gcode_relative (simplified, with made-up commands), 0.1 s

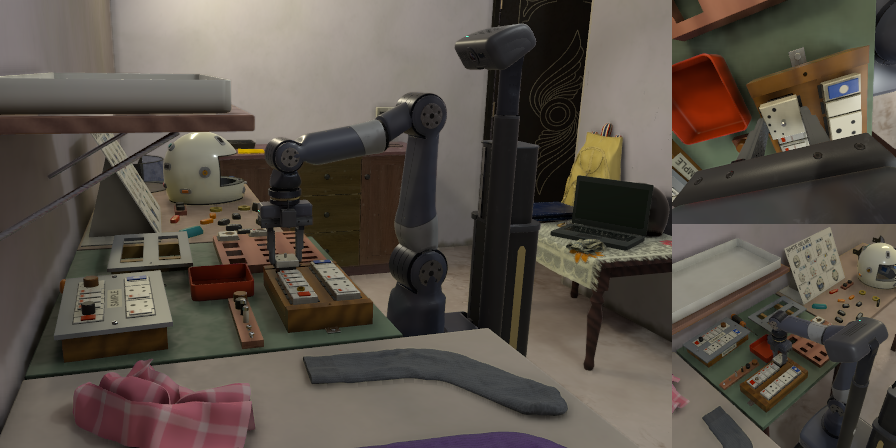R 396 57 60, 0 0 -100, -100 -3 1, 48. Base. Camera 614 1330 462, -24 -94 -25, -97 25 1

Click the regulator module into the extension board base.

G91 G1 X0.0 Y0.2 Z-2.8 A0.0 B0.0 C0.0 S38.2
